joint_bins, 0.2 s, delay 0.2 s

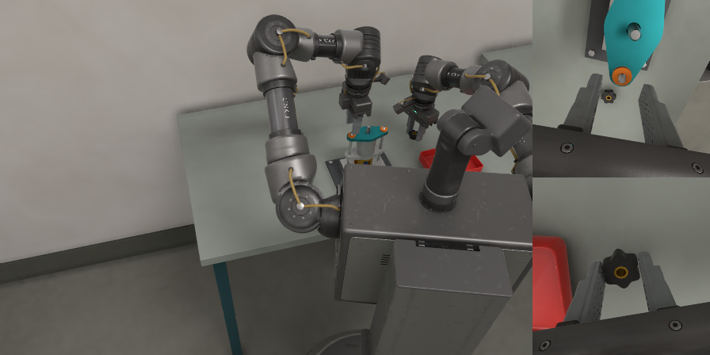R joints 104 -8 -138 56 -52 38 -149, 648 -70 54, -1 0 -100, 77 64 0, 34. L joints 124 19 -113 107 -70 28 107, 495 142 214, 0 0 -100, -94 -34 0, 38. Torso joints 683. Base. Camera -578 223 1172, 66 11 -74, 12 -99 -4

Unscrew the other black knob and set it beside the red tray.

127 127 126 125 128 130 127 53 128 128 128 127 128 128 128 87 128 128 128 128
